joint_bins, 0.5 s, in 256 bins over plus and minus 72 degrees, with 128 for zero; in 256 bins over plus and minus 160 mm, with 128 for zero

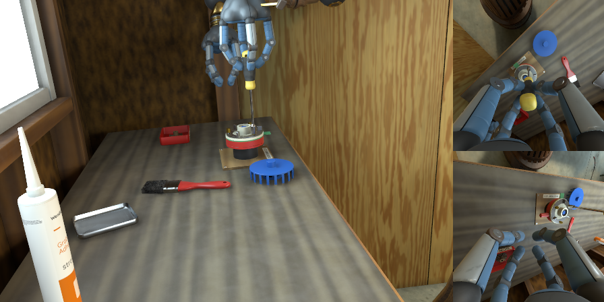R joints 80 70 -85 87 94 -88 -33, 632 -531 1145, 5 42 -90, 77 57 31, 30, tips 0 -25 179, 24 0 179, 0 25 179, -25 0 179. L joints -9 91 -96 75 93 -85 -8, 607 -274 1225, -1 1 -100, 3 100 1, 27, tips 0 23 178, 24 -1 177, 0 -24 178, -23 1 178. Torso joints 565. Base. Camera 863 868 1383, -14 -94 -32, -98 18 -9

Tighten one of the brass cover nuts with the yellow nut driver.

128 128 128 128 128 128 128 39 128 128 128 128 128 128 128 128 128 128 128 128 128 127 130 128 126 126 35 16 128 128 128 128 128 128 128 128 128 128 126 128 127 128 128 128
